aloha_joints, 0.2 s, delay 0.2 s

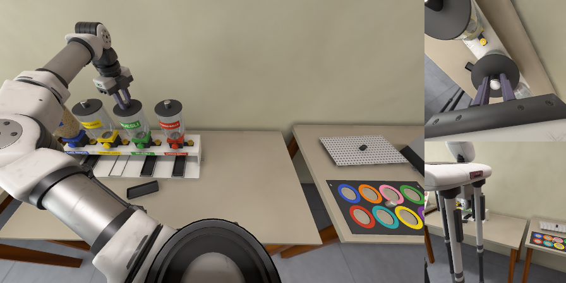R joints -68 108 90 68 74 96 -68, 758 335 368, 1 1 -100, 92 -39 1, 23. Torso joints 663. Base. Head 1 49. Camera 247 0 732, 66 1 -75, 1 -100 0
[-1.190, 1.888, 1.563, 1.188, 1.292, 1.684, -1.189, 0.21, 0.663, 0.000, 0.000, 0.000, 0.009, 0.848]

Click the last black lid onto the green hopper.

[-1.186, 1.875, 1.571, 1.188, 1.293, 1.676, -1.190, 0.12, 0.661, 0.000, 0.000, 0.000, 0.010, 0.848]
